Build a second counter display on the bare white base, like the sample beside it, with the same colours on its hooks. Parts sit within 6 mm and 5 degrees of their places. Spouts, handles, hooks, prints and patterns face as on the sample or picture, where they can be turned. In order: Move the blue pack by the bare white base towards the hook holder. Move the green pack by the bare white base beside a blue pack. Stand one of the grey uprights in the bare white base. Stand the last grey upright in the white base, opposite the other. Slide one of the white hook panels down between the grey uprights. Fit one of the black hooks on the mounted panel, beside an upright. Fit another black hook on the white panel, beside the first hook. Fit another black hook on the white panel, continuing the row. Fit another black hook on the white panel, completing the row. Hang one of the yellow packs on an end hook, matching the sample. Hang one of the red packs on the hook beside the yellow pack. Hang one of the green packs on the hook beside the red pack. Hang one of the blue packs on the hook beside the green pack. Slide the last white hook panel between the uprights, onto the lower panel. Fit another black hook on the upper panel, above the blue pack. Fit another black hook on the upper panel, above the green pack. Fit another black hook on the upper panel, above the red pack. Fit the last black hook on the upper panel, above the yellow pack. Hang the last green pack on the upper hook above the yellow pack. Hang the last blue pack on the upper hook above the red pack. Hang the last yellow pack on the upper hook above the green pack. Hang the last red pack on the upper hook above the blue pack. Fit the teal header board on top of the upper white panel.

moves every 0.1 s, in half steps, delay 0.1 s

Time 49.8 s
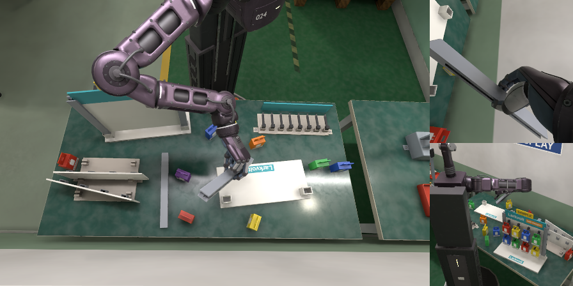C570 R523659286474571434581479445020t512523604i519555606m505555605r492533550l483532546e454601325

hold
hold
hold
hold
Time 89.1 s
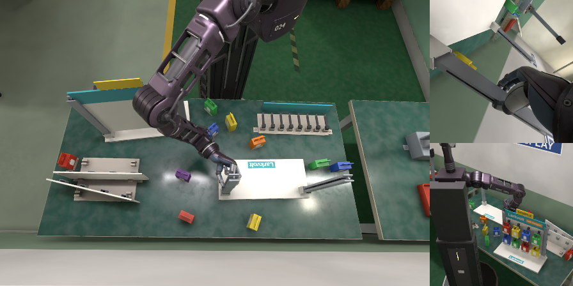C570 R519688281506507400600495506020t511523604i520555606m504556605r491534550l483532546e469622318

R500518500
R500518500502500499500
R501518502
R499516502e500512508
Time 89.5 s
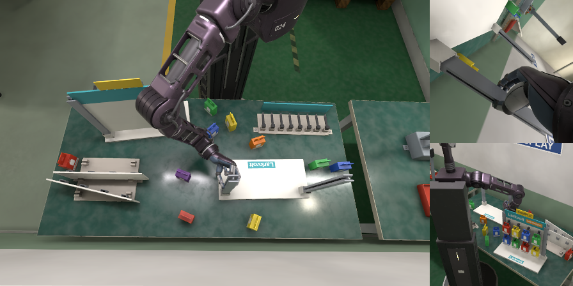C570 R519691280506507400600494506020t511523604i520555606m504556605r491534550l483532546e470625318

R501516502e498512509
R501518502e500514508
R501518502e503514505
R501520502e503512505
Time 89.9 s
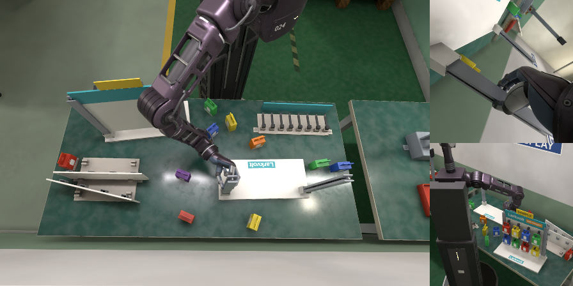C570 R519693280506506400600493506020t510523604i520555606m504556605r491534550l483532546e470627320

R498522501l500499500e504514507
R498526501
R498528501
R500528500
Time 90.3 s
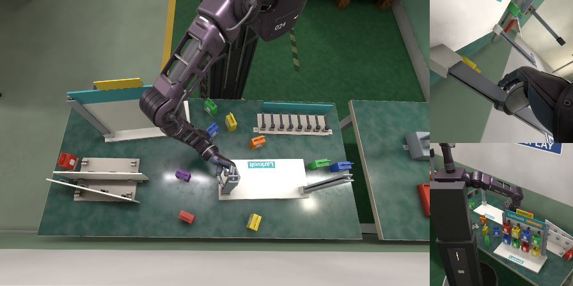C570 R519694281506505400600493506019t505523603i520555606m503556605r491534549l482531545e471629321

R500528500
R498530501
R498530501e503516510
R498526501e501514510
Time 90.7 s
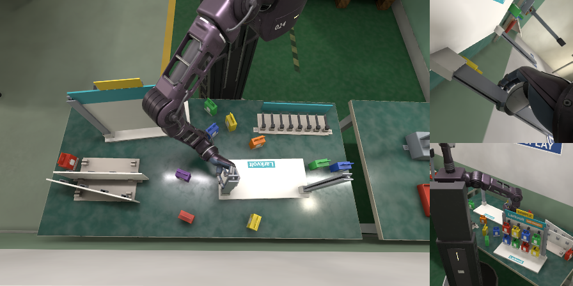C570 R519697281506505400600493506019t503524603i520555606m503556605r491534549l482531545e472631321

hold
hold
hold
R500508500502500501500t507516496i499491497m501492497
R500500500500500500500t500501500i500500501m500499500
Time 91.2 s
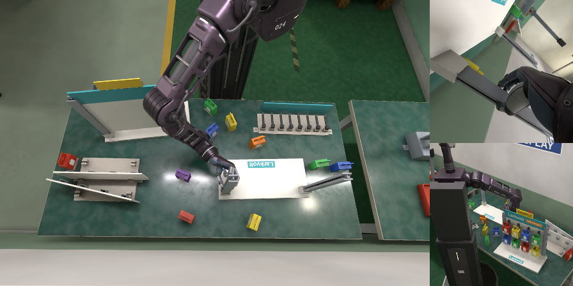C570 R519697281507505400600493506019t502523603i520555606m503556605r491534549l482531545e471631322

R500500500t500498500i500502500m500502500
R501498502t500496500i500504500m499504500
R500492515509500502500t503489500i500510499m500510500r500500501l500500501e480488509
R500484525517500502500t508488501i500512499m501513500r500500503l500501502e468474511
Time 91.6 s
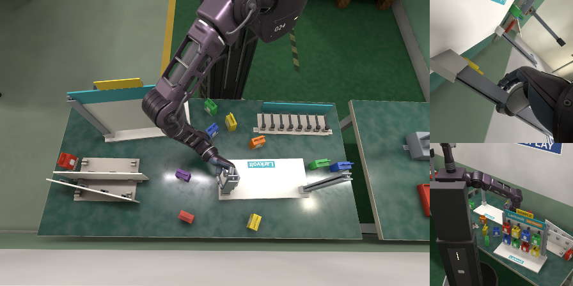C570 R519697281506507400600493506028t502519603i520559606m503561605r491534549l482531546e470630323

R499472529523498502500t508492501i500508499m502507500e460456506
R500464525525498502500t507498501m502501500r500499503l501500502
R500458523530498503500i500499500r500500502l500501503
R500458523529498501500t502501500r500500502
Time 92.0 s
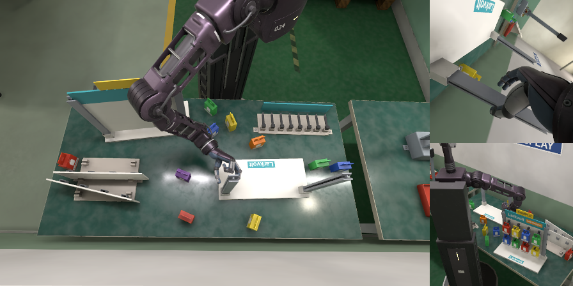C570 R518691287507524403600493505043t511511604i520567605m505567605r492533553l482532548e463620323

R500462523531500498500
R497472519530506496500t501500500r500500502
R491486513529514490500
R487500507523522486500
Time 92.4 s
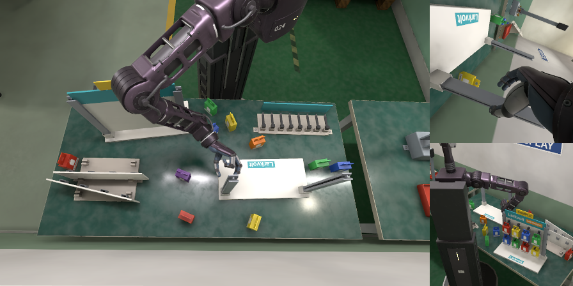C570 R517686290504543410599489500042t512512604i520566605m505567605r491533555l482533550e459610322

R487508505523528484500
R487510505525528483500
R487510505525528483500
R485510504525528483500
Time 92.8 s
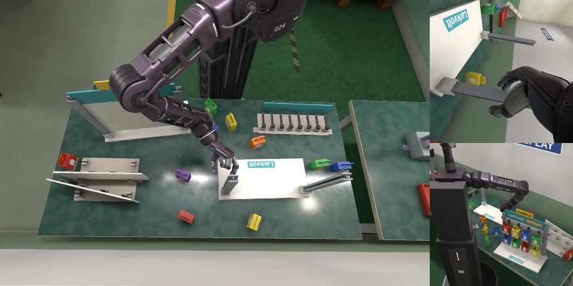C570 R514688292494557418596480479042t512512604i520566605m505567605r491533555l482533550e458610323

R485510504525528485500
R485508504525528485500
R485508504523528484500
R486510502523528484500
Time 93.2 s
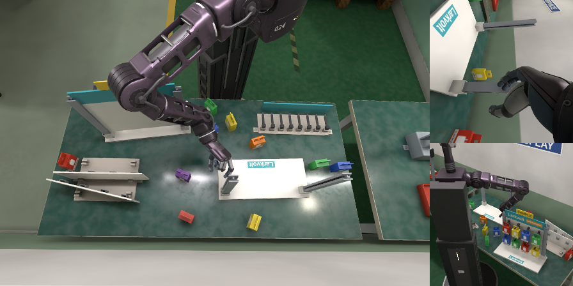C570 R510691293487571431587475457042t512512604i520566605m505567605r491533555l482533550e458609323

R484510502525528483500
R484510502525528485500
R484508502525528485500
R487510499525528483500
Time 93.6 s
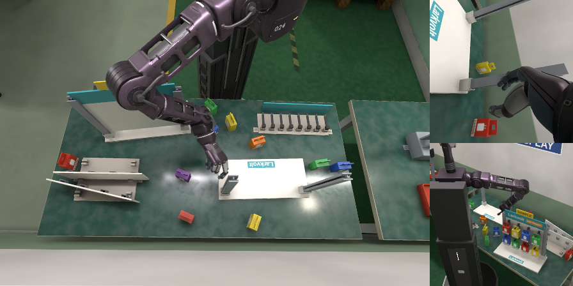C570 R506693294483583447574475438042t512512604i520566605m505567605r491533555l482533550e458607323

R487508497523528484500
R486508495523528484500
R486508493523528486500
R487508491525528483500
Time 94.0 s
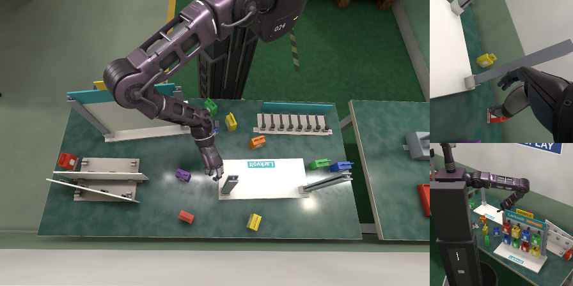C570 R503695293485592464558479421042t512512604i520566605m505567605r491533555l482533550e457605322

R489508488525528483500
R488508487525528483500
R488508487525528485500
R490508484525528485500
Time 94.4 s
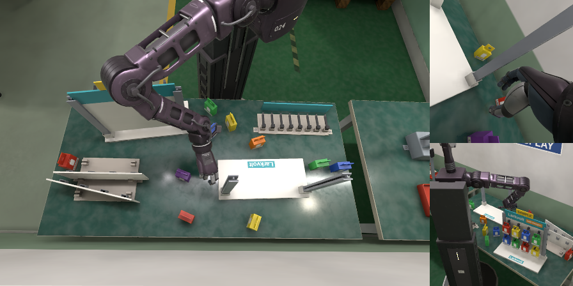C570 R501697291491598483539488409042t512512604i520566605m505567605r491533555l482533550e457602322

R492506484523526486500
R491506482519524487500
R495504487516518490500
R497502490511514493500
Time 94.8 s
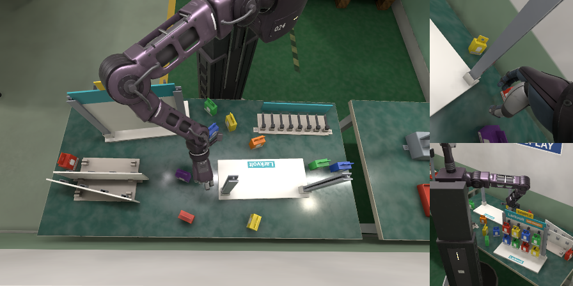C570 R499699288498600498523498403042t512512604i520566605m505567605r491533555l482533550e457600322

R498500494505508497500
hold
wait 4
R503502503
hold
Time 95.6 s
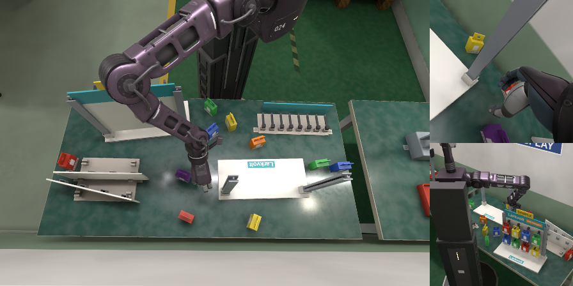C570 R499699288500600500520500402042t512512604i520566605m505567605r491533555l482533550e457600322

hold
hold
R500498500
R500488500e500488500
R502472499e500472500
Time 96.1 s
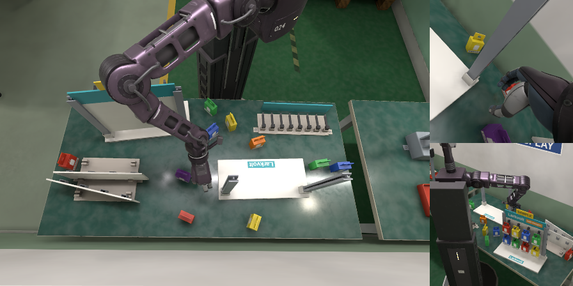C570 R499699288500600500520500402042t512512604i520566605m505567605r491533555l482533550e457599322

R502456501e500456500
R502450501e500450500
R502452501e500452500
R502464499e500462500
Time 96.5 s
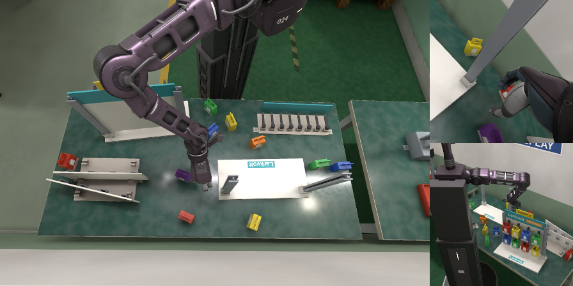C570 R499690288500600500520500402042t512512604i520566605m505567605r491533555l482533550e457590322

R502482501
hold
hold
R500498500
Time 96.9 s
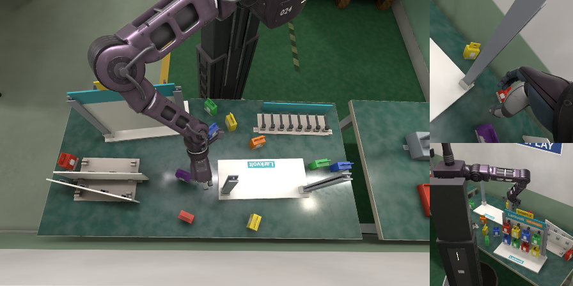C570 R499687288500600500520500402042t512512604i520566605m505567605r491533555l482533550e457588322

hold
hold
B499498499
B496491496
B491482491
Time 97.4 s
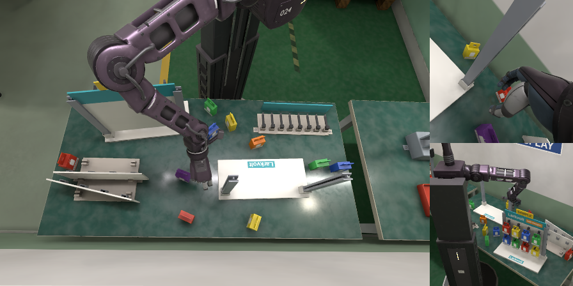C570 R498687288500600500519500402042t512512604i520566605m505567605r491533555l482533550e455588322

B485472487
B480464483
B477456479
B474451476
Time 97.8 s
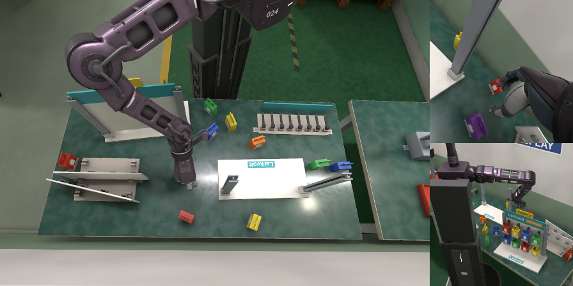C570 R476687288500600500515500401042t512512604i520566605m505567605r491533555l482533550e436588324

B472447474
B471446473
B471445473
B471446474
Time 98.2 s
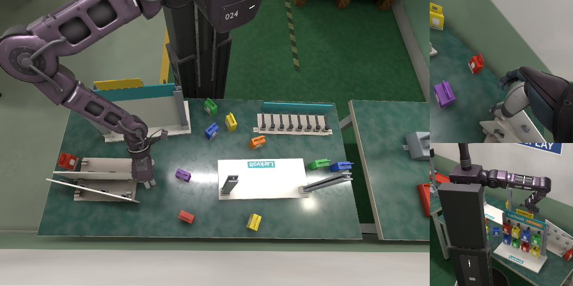C570 R446687289500600500508500400042t512512604i520566605m505567605r491533555l482533550e404588328

B473450476
B476456478
B480462482
B484469485
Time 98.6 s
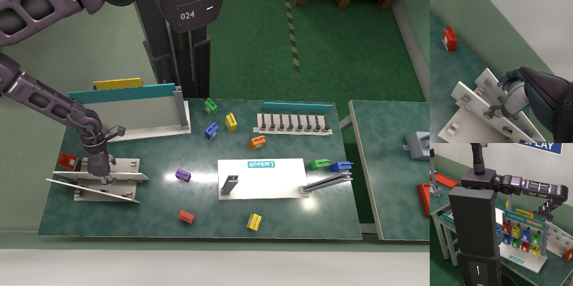C570 R414687293500600500501500400042t512512604i520566605m505567605r491533555l482533550e378588334

B490479490
B495489494
hold
hold
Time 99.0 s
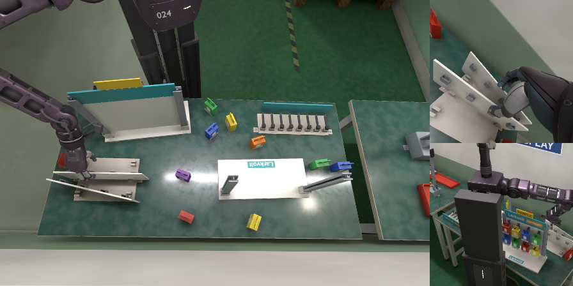C570 R403687295500600500498500400042t512512604i520566605m505567605r491533555l482533550e370588336

hold
hold
hold
hold
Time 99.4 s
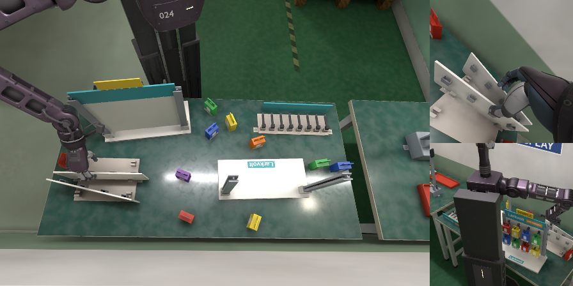C570 R404687294500600500499500400042t512512604i520566605m505567605r491533555l482533550e370588336

hold
hold
R496510491t500505500i500495500m500495500
R487524483
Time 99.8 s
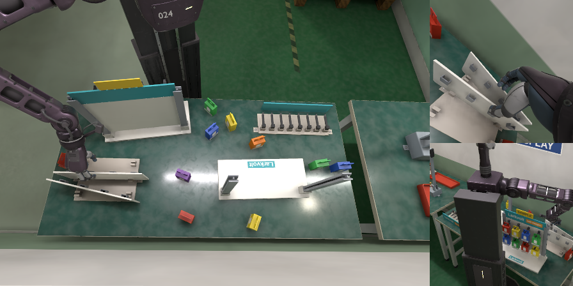C570 R404687294500600500499500400042t512512604i520566605m505567605r491533555l482533550e370588336

R488536485i500495500m500495500
R497538495t500504500i500495500m500495500
R502526501t500504500m500496500
hold
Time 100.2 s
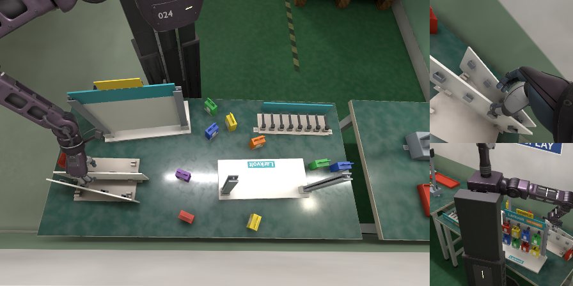C570 R402694292500600500499500400030t512517604i520560605m505560605r491533555l482533550e371594335

R501500502500500500500t500501500
Rt501508498i499496499m500495498r500501499l501500499
Rt500502500i499499500m500498500r500501500l501500500
R502512499t501508499i499496500m500496499r500501498l500500499
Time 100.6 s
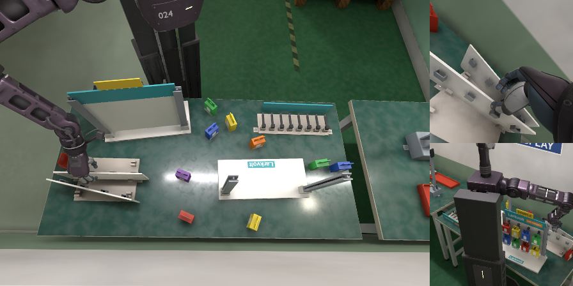C570 R402694292500600500499500400021t513522604i520556605m505556604r492534555l482533550e371594335

R500536500t500499500i500501500m500501500r500500501l500500501
R501552502t500498501m500502501
R501552502i501502500m500503501
R501538502
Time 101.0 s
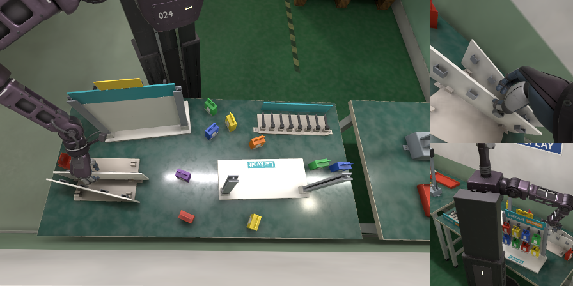C570 R401702292500600500499500400021t513523604i520556605m505556605r492534556l482533550e373601335

hold
hold
hold
hold
hold
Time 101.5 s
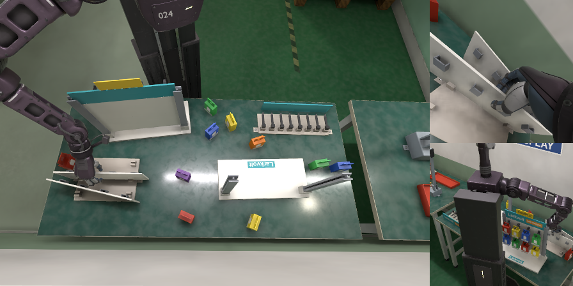C570 R401705292500600500499500400023t513521605i520557605m505558605r492534556l482533551e374603335

R504498499
R503498497
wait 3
Rt500506500i500496501m500495500
hold
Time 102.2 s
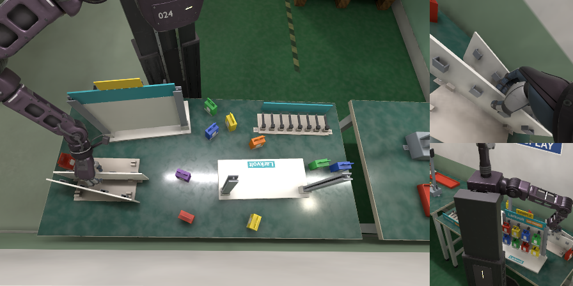C570 R401705292500600500499500400022t513522605i520557605m505557605r492534556l482533551e374603335

Rt500506500i500495500m500495500
Rt500505500i500493500m500495500
Rt500505500i500493500m500495500
Rt500505500i500494500m500495500
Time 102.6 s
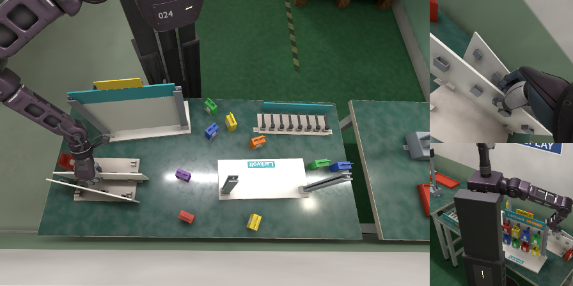C570 R401705292500600500499500400008t513529605i521549606m505550606r492534556l482533551e374603335

Rt500505500i499493500m500494500
Rt500505500i499494500m500495500
Rt500501499i499498499m500494499
Rt501510496i499494497m500497497r500500499l500500499
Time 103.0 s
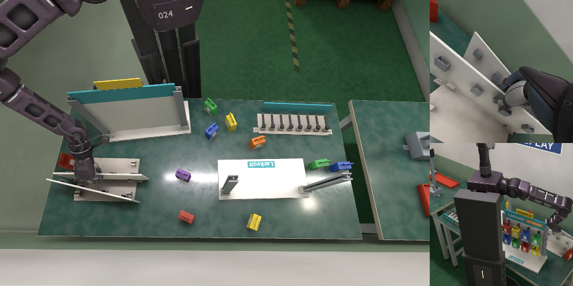C570 R401705292500600500499500400002t513530606i520545606m505545606r492534556l482533551e374603335

Rt502520492i498492496m499494496r500500497l500500498
Rt503527488i498491495m499493495l501500498
Rl501500498
Rt503526488i497489495m500492496r500500498l501500498
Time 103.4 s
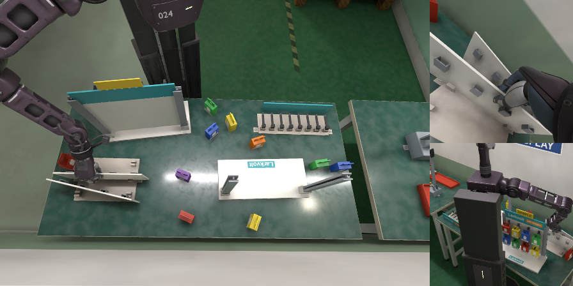C570 R401705292500600500499500400000t513533605i521545606m505545605r492534553l482533548e374603335

Rt503524489r500500498
Ri496487495r500500498l500500498
hold
Rm498490495r500500498l500500498
Rl501499499
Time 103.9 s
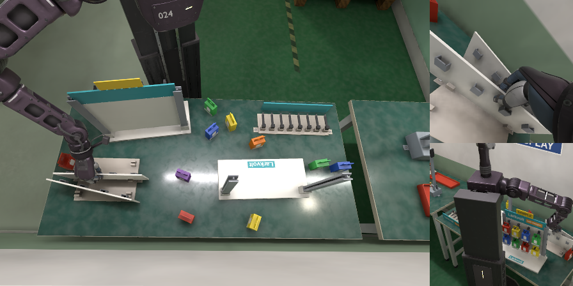C570 R401705292500600500499500400000t513533604i518545606m507545605r492534550l482533546e374603335

hold
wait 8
R502478501
R502454501
R507434502
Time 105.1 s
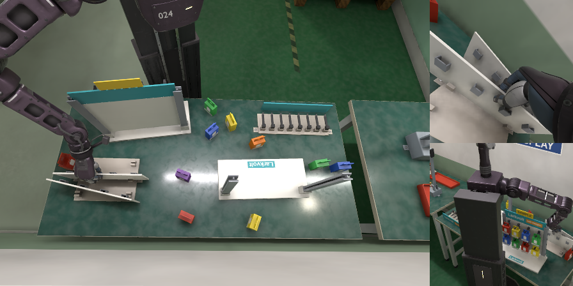C570 R401703292500600500499500400000t513533604i518545606m507545605r492534550l483532545e373600335

R516428504
R536428503500498500500
R555430498
R566434491500498500500
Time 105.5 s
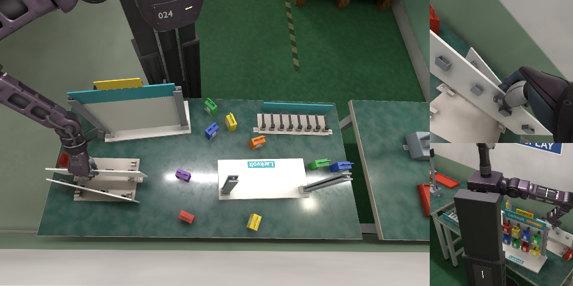C570 R406689293500600500499500400000t513533604i518545606m507545605r492534550l483532545e371591336

R567438487500498500500
R568438484500496500500
R570438482
R569440480498496499500
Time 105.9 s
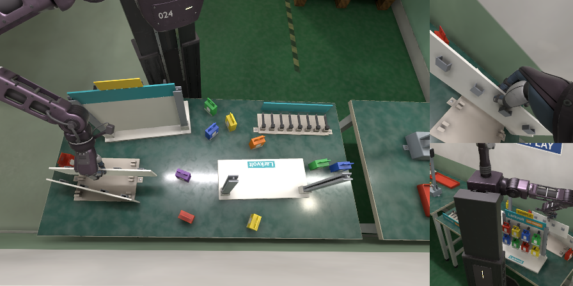C570 R418677290500600500501500400000t513533604i518545606m507545605r492534550l483532545e371589334

R569442480
R567442478498496501500
R567442478
R557450481500498500500
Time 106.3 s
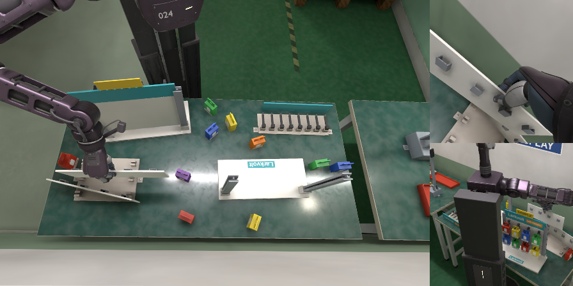C570 R431665285500600499503499400000t513533604i518545606m507545605r492534550l483532545e374592331

R546462486500498500500
R527478493
hold
hold
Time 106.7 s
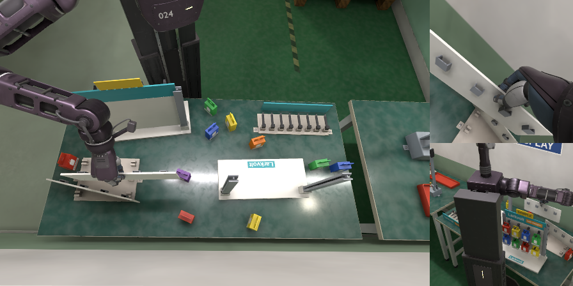C570 R439659283500600499504499400000t513533604i518545606m507545605r492534550l483532545e376595328

hold
hold
hold
R502500501
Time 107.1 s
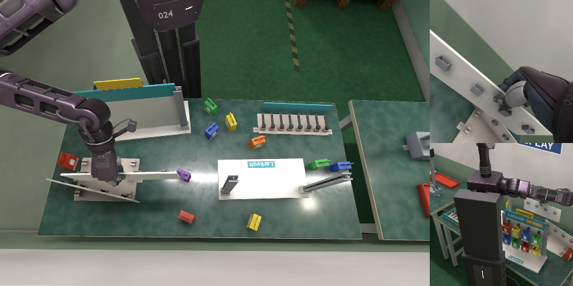C570 R439659283500600499504499400000t513533604i518545606m507545605r492534550l483532545e376595328

hold
hold
R501500502 B500502500
B500508499
B500518497
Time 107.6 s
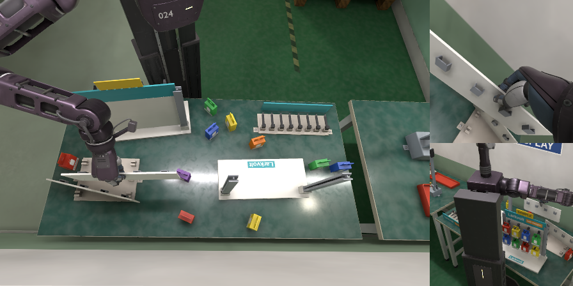C570 R439659283500600499504499400000t513533604i518545606m507545605r492534550l483532545e377595329

B500528495
B500537494
B499545494
B499552493
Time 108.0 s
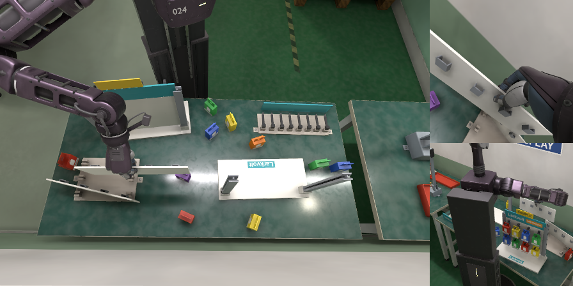C570 R451659290500600499503499400000t513533604i518545606m507545605r492534550l483532545e389595336

B500559491
B500563490
B500567489
B500571489
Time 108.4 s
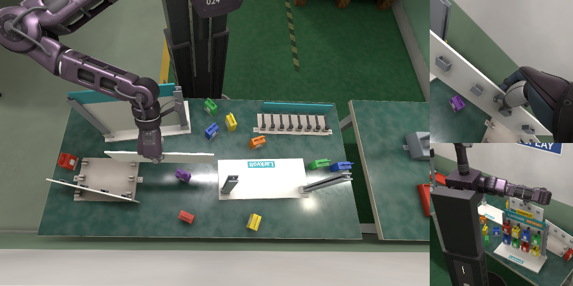C570 R474659303500600499499499400000t513533604i518545606m507545605r492534550l483532545e411595349

B500573489
B499573489
B500570489
B500568490
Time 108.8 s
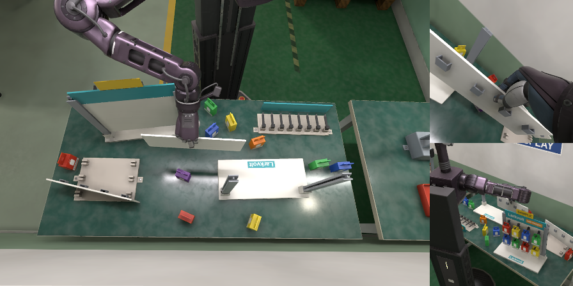C570 R496659314500600499496499400000t513533604i518545606m507545605r492534550l483532545e437595363

B500564490
B499561491
B500554492
B500547493
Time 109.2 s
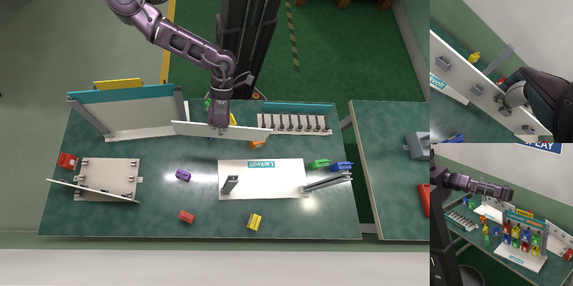C570 R516659323500600499494499400000t513533604i518545606m507545605r492534550l483532545e458595374

B500539494
B499530495
B500521497
B500512498
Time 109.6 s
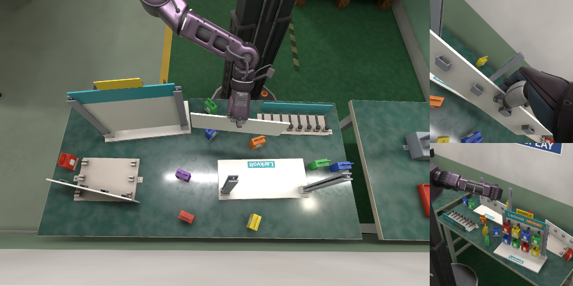C570 R527659328500600499492499400000t513533604i518545606m507545605r492534550l483532545e470595380

hold
hold
hold
hold
